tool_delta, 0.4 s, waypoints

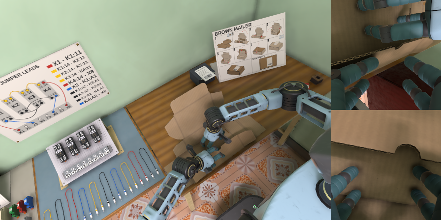R 79 870 439, -2 100 2, -73 0 -69, 71, tips 19 -44 131, 19 43 131, -19 44 131, -19 -45 131. L 75 826 337, 58 69 42, 62 -72 32, 33, tips 19 32 131, 19 -17 127, -19 -32 131, -19 32 131. Base. Camera 888, -14 79 60, 98 18 0

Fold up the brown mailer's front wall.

R501499511501499499503t500501501i500504501m500500500r500500500 L503495506500499500525t500500500i500473504r500500500 B500500500
